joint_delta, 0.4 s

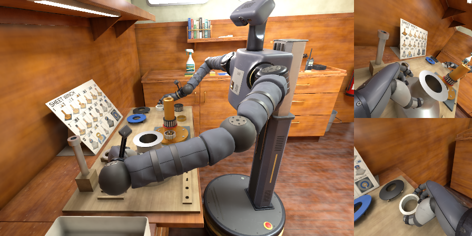R joints 47 81 -82 125 -6 -52 163, 515 -342 34, 65 45 -62, 57 -82 0, 39, tips 15 9 124, 15 83 125, 7 43 69, -10 40 62, -21 39 56. L joints 73 51 -75 40 150 -90 -25, 581 343 144, -46 -75 -47, -86 51 1, 44, tips 15 -6 125, 15 -87 126, 6 -43 74, -10 -40 66, -21 -40 59. Torso joints 642. Base. Camera 454 867 510, -4 -90 -43, -100 6 -4

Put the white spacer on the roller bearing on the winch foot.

R564529541552663585331485t501514499i501486499m500500496r500500496l500500497 L500499500498500499500499t500501500i500500500m500500500r500500500l500500500 B500500500
